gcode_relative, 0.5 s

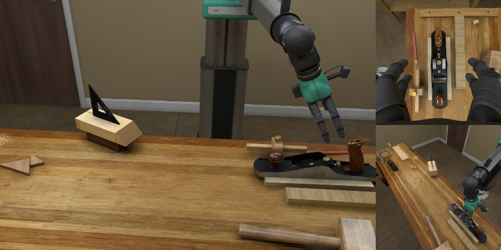R 1047 248 192, -1 45 -89, 100 2 0, 121, tips 19 -68 147, 18 68 147, -18 68 147, -18 -68 147. Camera 1891 -57 685, -85 -7 -53, -8 100 0

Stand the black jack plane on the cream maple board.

G91 G1 X0.1 Y-0.4 Z-0.6 A-0.2 B0.0 C0.0 S120.6
